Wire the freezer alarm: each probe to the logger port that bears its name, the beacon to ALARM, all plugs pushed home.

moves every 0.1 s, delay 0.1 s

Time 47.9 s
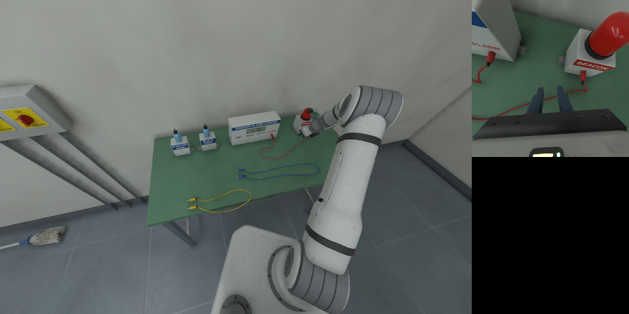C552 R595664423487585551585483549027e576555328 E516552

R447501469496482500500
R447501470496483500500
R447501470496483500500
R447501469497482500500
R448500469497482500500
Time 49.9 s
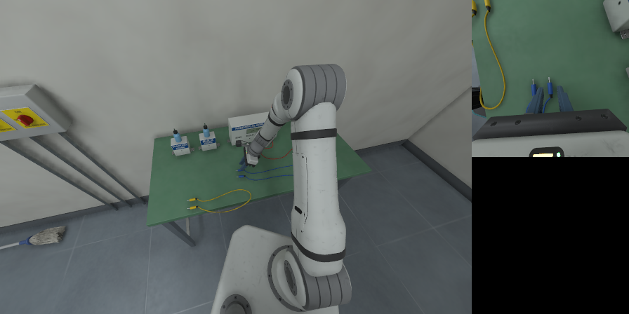C552 R506674370460591497492499600027e536542323 E516552

hold
hold
hold
R500507500
R499514500500499500500
R499518500
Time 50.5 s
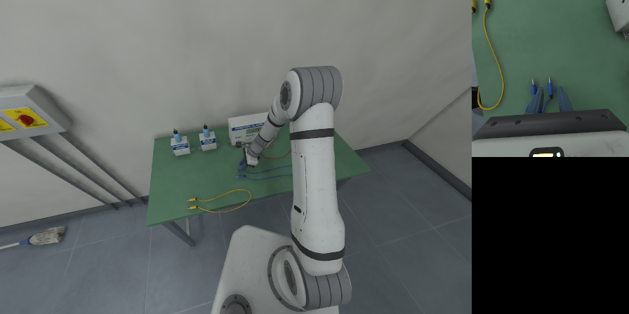C552 R506677370459591497491499600027e536544325 E516552

R499516500
R500511499
R500507499
hold
R500501500500500500473
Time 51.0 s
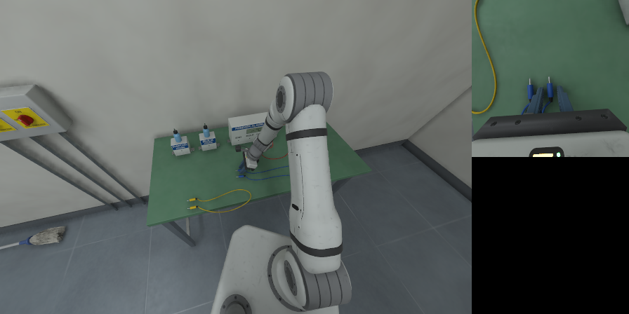C552 R506682370459591497490499599027e535547328 E516552

hold
hold
hold
hold
hold
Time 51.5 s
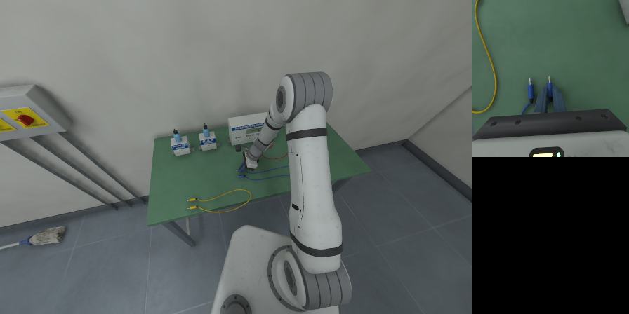C552 R506682370459591496490500599010e535547328 E516552

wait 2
R500493500
R500484501
R502471503500503500500
R505463506500508500500
R510465512500513500500
